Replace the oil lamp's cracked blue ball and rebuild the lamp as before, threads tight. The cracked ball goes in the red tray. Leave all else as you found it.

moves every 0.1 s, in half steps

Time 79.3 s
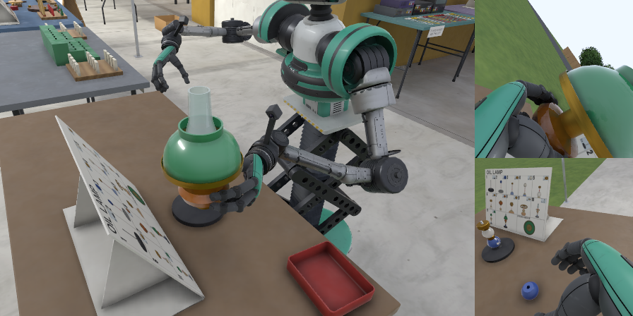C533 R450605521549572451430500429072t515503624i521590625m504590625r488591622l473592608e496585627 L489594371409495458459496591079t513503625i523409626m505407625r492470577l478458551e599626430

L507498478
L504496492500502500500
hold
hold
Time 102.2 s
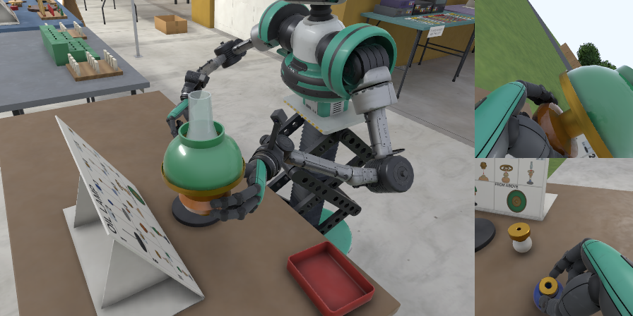C533 R461642492531581450415500447017t515525624i515568626m506545563r490543556l478542551e492604611 L490594367408495462462496592079t513503625i523409626m505407625r492470577l478458551e601624428

R487462523t500487500i500513500m500499507l500499502
R480446534t500483500i500517500m500498507r500498507l501498506
R479442537t500482500i500517500m500500506l500500504e495456529
R482446534t500481500i500518500m500500504l500499503
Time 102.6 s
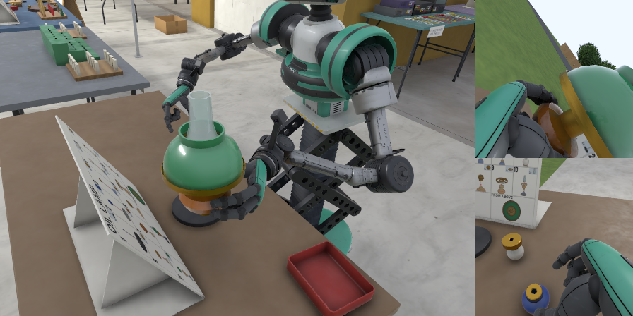C533 R457631499531581450415500447045t515506625i515588626m506543571r490541563l478540556e492598616 L490594367408495462462496592079t513503625i523409626m505407625r492470577l478458551e601624428

R486458528t500482499i500517499m500501503r500500502l500500502
R493474515t500485498i500515498m500500502r500500502
Rr500500502l500500502
R501498502r500500502
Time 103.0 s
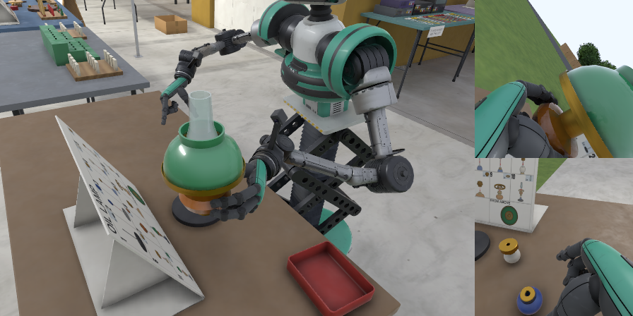C533 R455627501531581450415500447071t515488623i515604624m506543574r490541565l478540559e492594618 L490594367408495462462496592079t513503625i523409626m505407625r492470577l478458551e601624428

hold
Rl501500501
hold
Ri501502499m500500504
Ri504502500m499505523
Ri507502500m498529544
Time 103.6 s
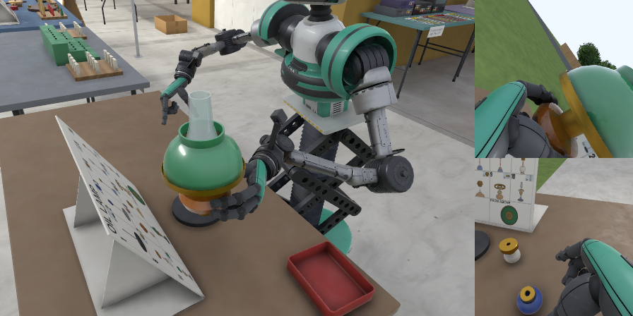C533 R455627501531581450415500447071t515488623i518603625m506544588r490541566l479540559e492594618 L490594367408495462462496592079t513503625i523409626m505407625r492470577l478458551e601624428

Ri507503500m499552545
Rm500553528
Rm502539508
Rm502519500
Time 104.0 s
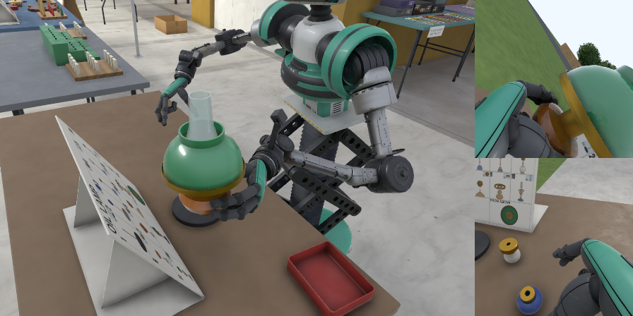C533 R455627501531581450415500447096t515488623i523604625m505602625r490541566l479540559e492594618 L490594367408495462462496592079t513503625i523409626m505407625r492470577l478458551e601624428

hold
hold
hold
R507500478t500505501i500499500m500498500
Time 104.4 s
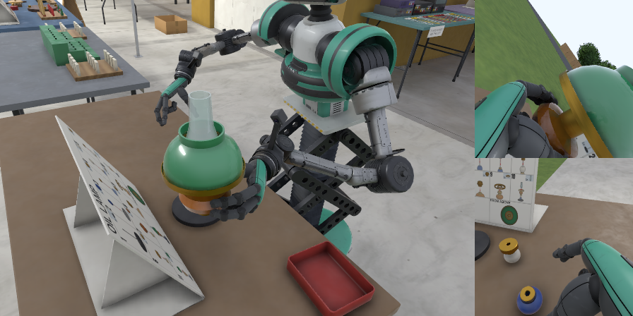C533 R455627501531581450415500447096t515488623i523604625m507607625r490541566l479540559e492594618 L490594367408495462462496592079t513503625i523409626m505407625r492470577l478458551e601624428

R514500453503502501500t500510501i500493500m500492500
R523500420503502503500i501491500m500488500
R528498397506502504500t500507500i501495499m500494500
R532500383506502504500t500503500i500498499m500495500
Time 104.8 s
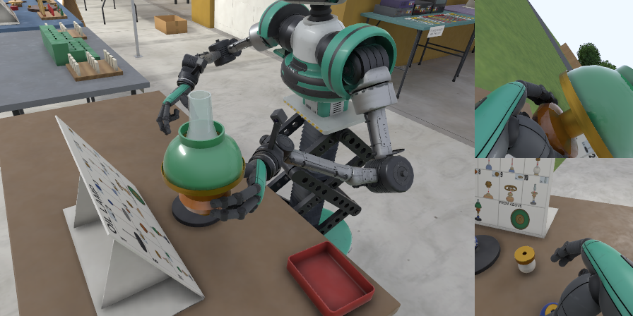C533 R460627484529583452415500448083t515498624i524595625m506597625r490541566l479540560e486601605 L490594367408495462462496592079t513503625i523409626m505407625r492470577l478458551e601624428

R533498379506504504500e467534378
R535500378506504504500e474524374
R536498378506502504500e483514369
R536500378506502504500e493508367
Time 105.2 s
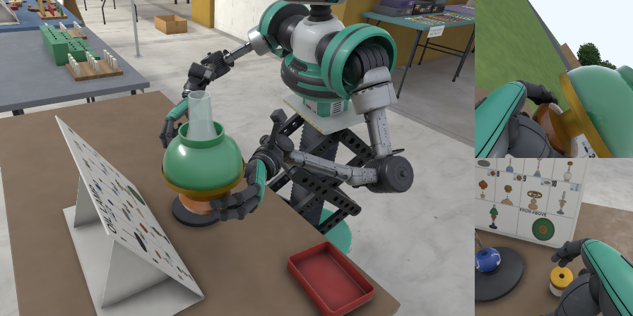C533 R467628459527585455414500449081t515499624i523595625m506595625r490541566l479540560e481607580 L490594367408495462462496592079t513503625i523409626m505407625r492470577l478458551e601625428

R535500378506504504500e500498369
R532500383506504504500
R530498395506504504500
R523500420
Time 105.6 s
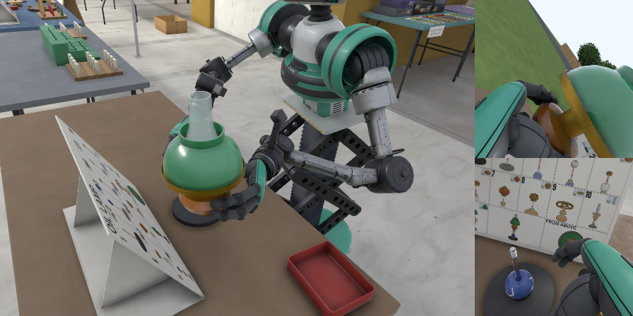C533 R473628436524588459413501451081t515499624i523595625m506595625r490541566l479540560e482606554 L490594367408495462462495592079t513503625i523409626m505407625r492470577l478458551e601625428

R517500445501502504500
R508500474
hold
hold
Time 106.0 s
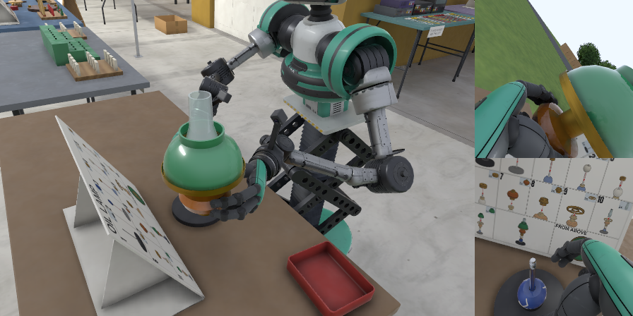C533 R475628430522588459413500451081t515499624i523595625m506595625r490541566l479540560e485605546 L490594367408495462462496592079t513503625i523409626m505407625r492470577l478458551e601624428

hold
R506518492t500505500i500495500m500497500
R511536482t500507500i500493500m500495500
R514546478i500493500m500495500
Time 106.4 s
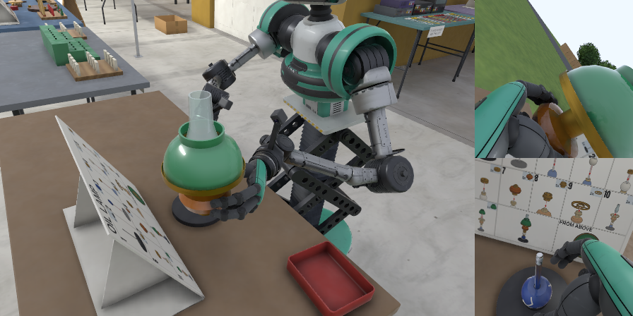C533 R476633428523588459413500451072t515504624i523589625m506591625r490541566l479540560e486606545 L490594367408495462462496592079t513503625i523409626m505407625r492470577l478458551e601624428

R513542481500500500500t500506500i500493500m500495500
R513538483t500506500i500493500m500495500e512504485
R510532486t500506500i500494500m500495500
R506518492t500505500i501494500m500495500
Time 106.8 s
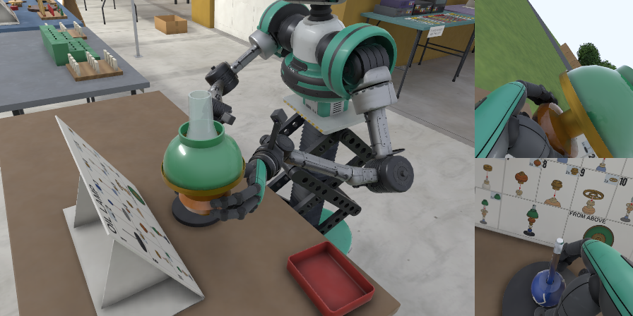C533 R478641424523588459413500451058t515510624i523581625m506585625r490541566l479540560e489607542 L490594367408495462462496592079t513503625i523409626m505407625r492470577l478458551e601624428

Rt500505500i501495500m500495500
R500498500t500505500i500495500m500495500
Ri500495500m500495500
Rt500504500i500496500m500495500
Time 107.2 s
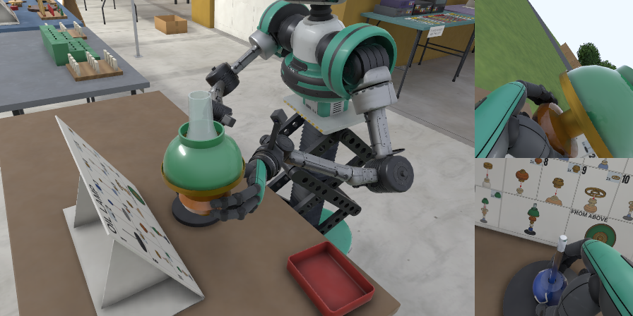C533 R478641424523588459413500451048t515515624i524576625m506579625r490541566l479540560e489608542 L490594367408495462462496592079t513503625i523409626m505407625r492470577l478458551e601624428

Rt500499500i500499500m500495500
Ri500501500m500495500
Rt499500500m500501500
Rt500510500i499496500m500498500r500500499l500500499
Rt501518498i499492499m500494498r500500497l500500497
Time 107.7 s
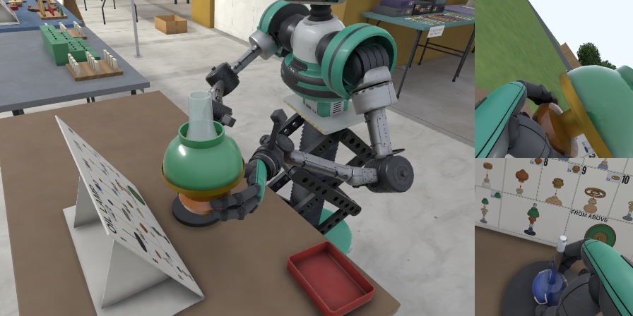C533 R478641424523588459413500451047t515514624i524576625m506577625r490541566l479540559e489608542 L490594367408495462462496592079t513503625i523409626m505407625r492470577l478458551e601624428

Rt502523496i499489498m500490497
Rm500490497r500500497
R501498502500498500500t501522495i499488498m500488497r500500497l501501498
R501498502l501501498
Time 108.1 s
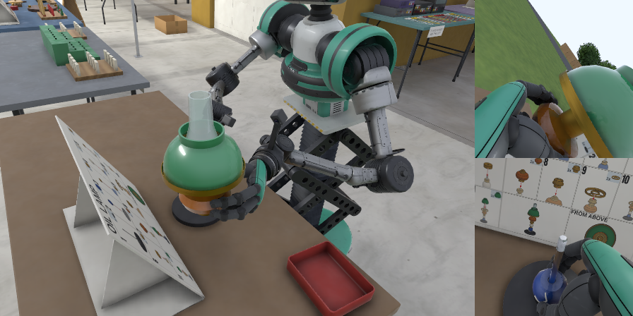C533 R478641424523588459413500451044t515517624i524575625m506576625r490541563l479540557e489608542 L490594367408495462462496592079t513503625i523409626m505407625r492470577l478458551e601624428

R501494502500500500500r500500497l501501498
R501476502r500500497l500500498
R501450502
R501428502r500501497l500500498
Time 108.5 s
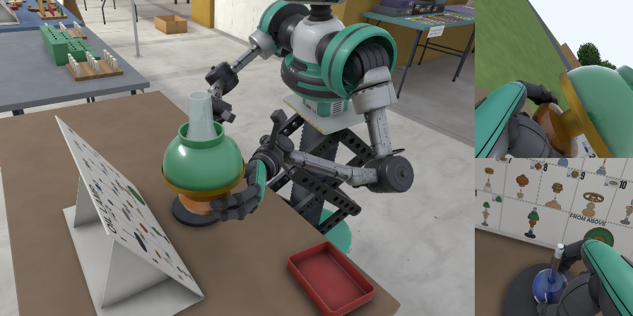C533 R478637424523588459413500451043t515517624i524574625m506576625r490540559l479541554e488606541 L490594367408495462462496592079t513503625i523409626m505407625r492470577l478458551e601624428

R501418502
R503414501e483466489
R503414501t502522496r499501498l500501499e476452491
R501414502e472442493
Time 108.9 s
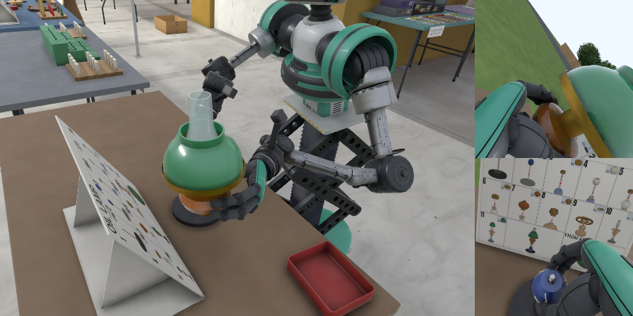C533 R478620424523588459413500451043t515517624i524574625m506575625r490542557l479541552e485599540 L490594367408495462462496592079t513503625i523409626m505407625r492470577l478458551e601624428

R501416502e478448491
R501428504e487460492
R503446501e490466495
R501468502e491476499
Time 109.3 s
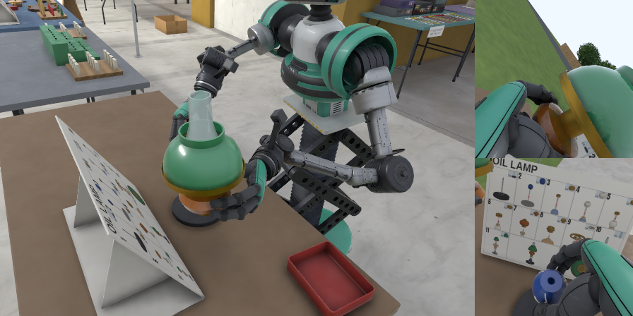C533 R478606424523588459413500451043t515517624i524574625m506575625r490542556l478542551e481590538 L490594367408495462462496592079t513503625i523409626m505407625r492470577l478458551e601624428

Re496490499
hold
hold
B500500501
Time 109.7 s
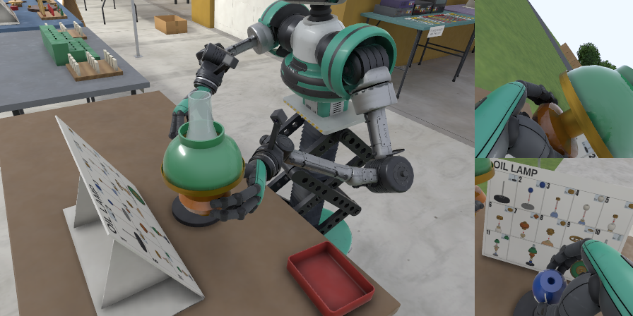C533 R478605424523588459413500451043t515517624i524574625m506575625r490542556l478542551e481589538 L490594367408495462462496592079t513503625i523409626m505407625r492470577l478458551e601624428

B500500507
B500500517
B500500530
B500500543
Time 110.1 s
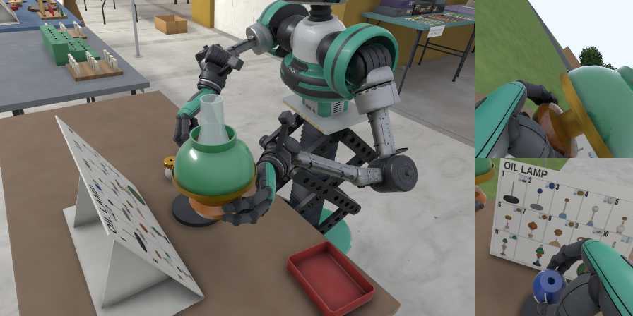C533 R481605421524588460414500448043t515517624i524574625m506575625r490542556l478542551e480589534 L495594364409495459459496591079t513503625i523409626m505407625r492470577l478458551e605624429

B500500554
B500500563
Rt503522495m499490498r500501500l500500499 B500500571
B500500577
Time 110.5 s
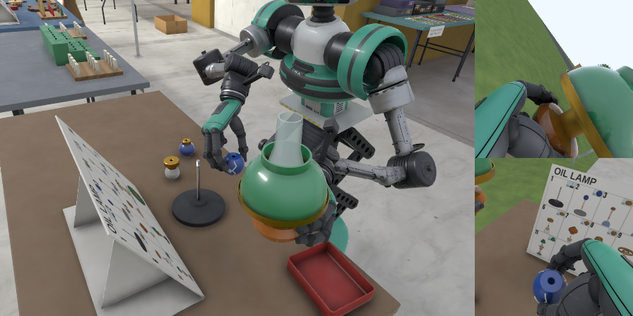C533 R502605405531588465426500433043t515517624i524574625m506575625r490542556l478542551e481589517 L527594352418495443443496582079t513503625i523410626m505407625r492470577l478458551e622624436

L503494503501500502500 B500500581
B500500582
B500500581
L499496503 B500500578
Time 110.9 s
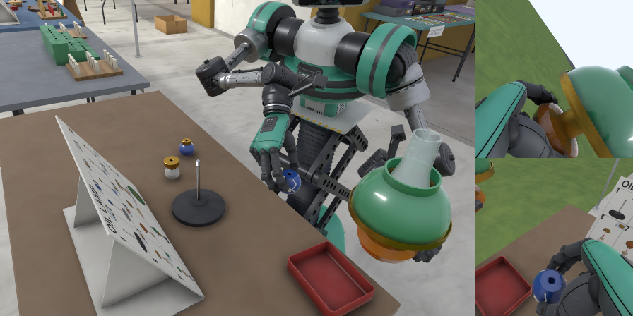C533 R532605391538588473443500418043t516517624i524574625m505575625r490543556l478542551e485589495 L568594345434495425426495567079t513503625i523409626m505407625r492470577l478458551e641624449

B500500573
B500500565
B500500555
B500500544
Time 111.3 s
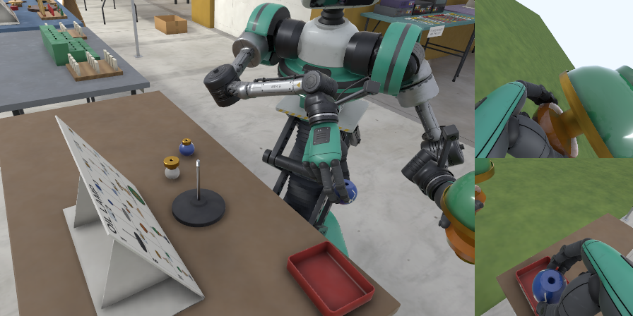C533 R558605386543588481459500409043t516517624i524574625m505575625r490543556l478542551e493589479 L603594347449495414415495552079t513503625i523409626m505407625r492470577l478458551e655624462

B500500532
B500500520
hold
hold
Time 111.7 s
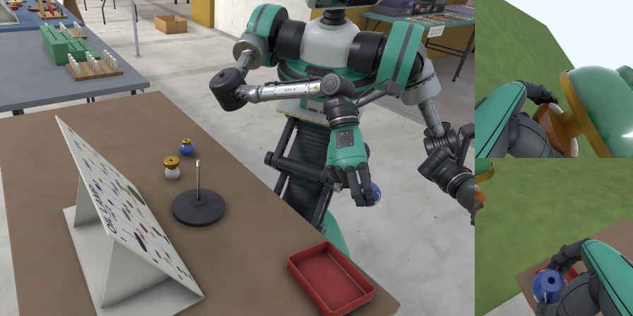C533 R568605385544588484465500406043t516517624i524574625m505575625r490543556l478542551e496589473 L614594349454495411411495546079t513503625i523409626m505407625r492470577l478458551e659624467

hold
Rt501522495m501490497
hold
hold
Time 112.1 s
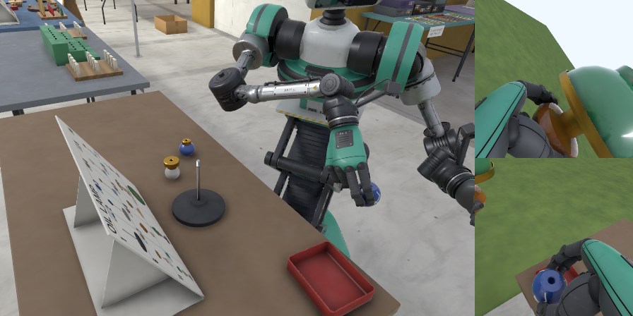C533 R567605385544588484465500406043t515517624i524574625m506575625r490543556l478542551e496589473 L614594349454495411411495546079t513503625i523409626m505407625r492470577l478458551e659625467

R485514494501504502500
R470532487501508502500
R452556476501514504500
R439570470502518506500
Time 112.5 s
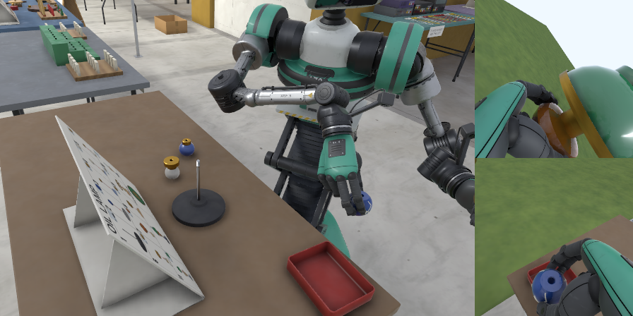C533 R562611382542589482460500408043t515517624i524574625m506575625r490543556l478542551e495591474 L614594349454495411411495546079t513503625i523409626m505407625r492470577l478458551e659625467

R433576466502520506500
R439570470502518506500
R452554478501514504500
R468536486501510504500e500502500
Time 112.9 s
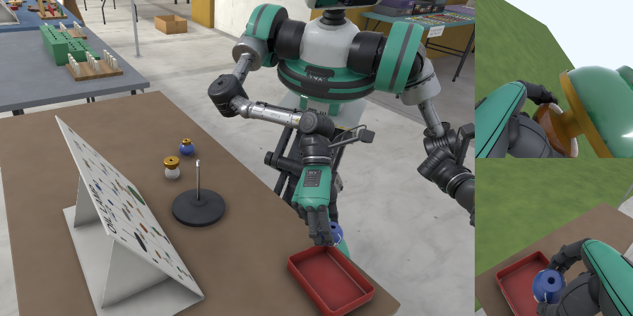C533 R550626375536591479449500414043t515517624i524574625m506575625r490543556l478542551e495595476 L614594349454495411411495546079t513503625i523409626m505407625r492470577l478458551e659625467

R485516493499506503500
hold
hold
R499496503
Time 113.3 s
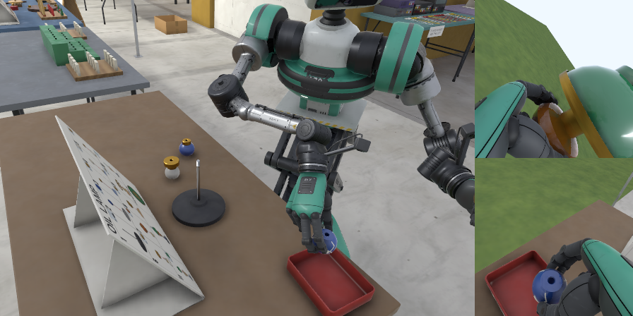C533 R547628374534591478447499415043t515517624i524574625m506575625r490543556l478542551e495595476 L614594349454495411411495546079t513503625i523409626m505407625r492470577l478458551e659625467

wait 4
R499496504
hold
hold
hold
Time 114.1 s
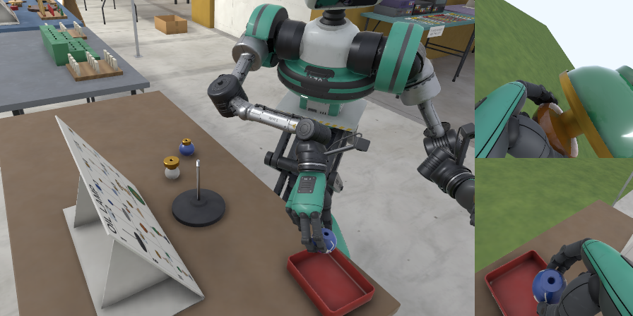C533 R547628374534591478447500415043t515517624i524574625m506575625r490543556l478542551e495595476 L614594349454495411411495546079t513503625i523409626m505407625r492470577l478458551e659625467

R513514500
R524530496
R528544497e523502494
R520546497e513494494
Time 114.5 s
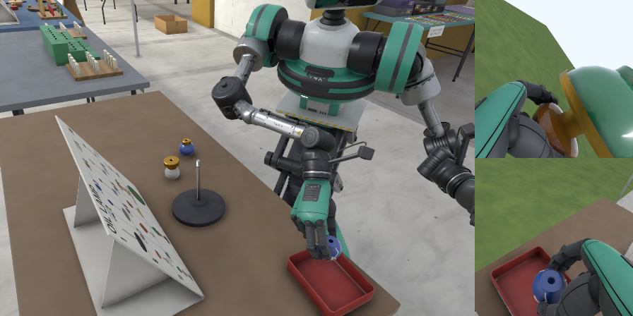C533 R550633373535591478447500415043t515517624i524574625m506575625r490543556l478542551e498596475 L614594349454495411411495546079t513503625i523409626m505407625r492470577l478458551e659625467

R511546501e506492494
R503546501e502494495
R500536500e501494496
R499526503e501496497
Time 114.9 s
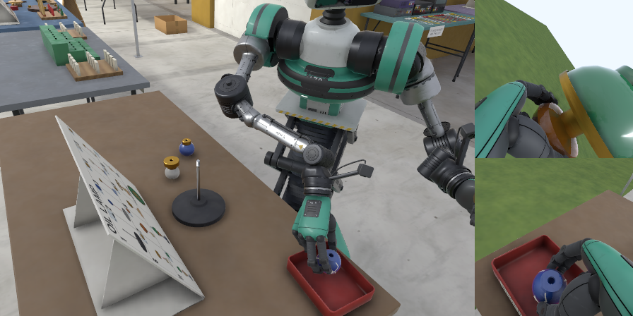C533 R553643373534591478447500415043t515517624i524574625m506575625r490543556l478542551e499595475 L614594349454495411411495546079t513503625i523409626m505407625r492470577l478458551e659624467

R499516503e501496497
R499512503e501494496
R499508503e501496496
hold
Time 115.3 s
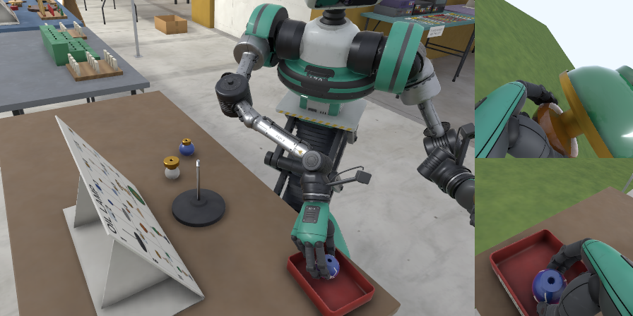C533 R553647373534591478447500415043t515517624i524574625m506575625r490543556l478542551e499594474 L614594349454495411411495546079t513503625i523409626m505407625r492470577l478458551e659625467

hold
hold
R501498502t501517497i498491498m500493498
Rt500506500i499497500m500497500
Rt500499500i500501500m500501500
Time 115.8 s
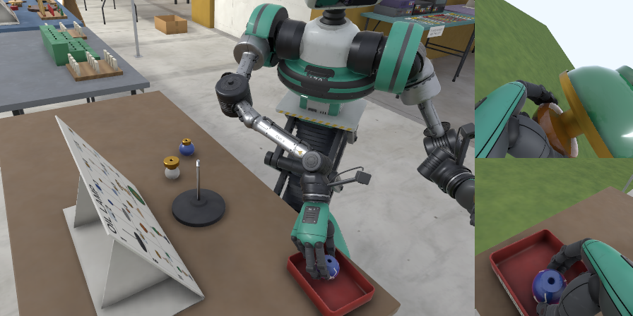C533 R553647373534591478447500415045t515516625i524575625m506576626r490543556l478542551e499594474 L614594349454495411411495546079t513503625i523409626m505407625r492470577l478458551e659624467

Rt500499500m500501500
Rt500499500i500502500m500502500
R499494503t500498500i500502500m500502500
R490474508t500495500i500506500m500506500r500499501l500499501
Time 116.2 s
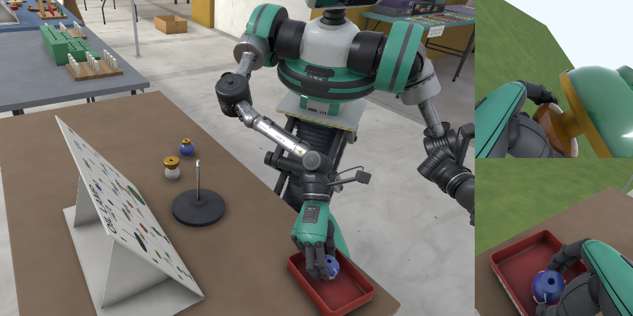C533 R553647373535591478447500415048t515514625i524577625m506578626r490543556l478542551e499594474 L614594349454495411411495546079t513503625i523409626m505407625r492470577l478458551e659624467

R482452515t500491500i500511500m500510500r500498504
R473434520t500487500i500515500m500515500r500499504l500499504
R467430526t500489500i500512500r500499507l501499503
R454436543499496498500l501499506e427478529
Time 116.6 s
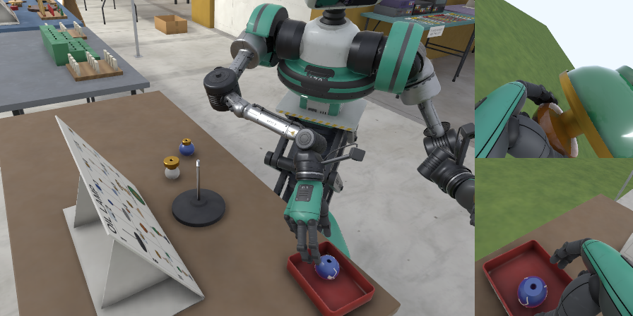C533 R547634377535591478447499415077t515501625i524593626m506593626r490541562l478540554e491591476 L614594349454495411411495546079t513503625i523409626m505407625r492470577l478458551e659624467

R439448563498492494500r500499505e407484549
R423458583497488491500r500500502l501499504e390492575
R413464597496486489500r500500502l500500502e387496598
R409468605496486489500r500500501e393492615
